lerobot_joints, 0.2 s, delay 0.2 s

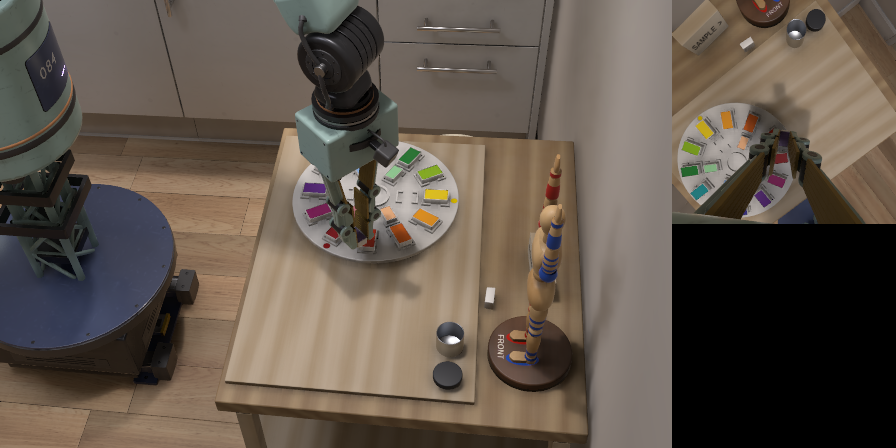R joints 24 51 104 -1 24 23, 741 -317 85, 1 -2 -100, -72 -70 0, 18. Torso joints 155. Camera 903 -1215 1129, -14 65 -75, 99 14 -6
{"j1.pos": 23.8, "j2.pos": 51.5, "j3.pos": 103.9, "j4.pos": -1.4, "j5.pos": 23.7, "j6.pos": 23.3, "grip.pos": 10, "t1.pos": 154.7}

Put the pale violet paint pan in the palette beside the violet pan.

{"j1.pos": 18.3, "j2.pos": 49.7, "j3.pos": 111.5, "j4.pos": -0.5, "j5.pos": 18.5, "j6.pos": -3.6, "grip.pos": 7, "t1.pos": 154.7}
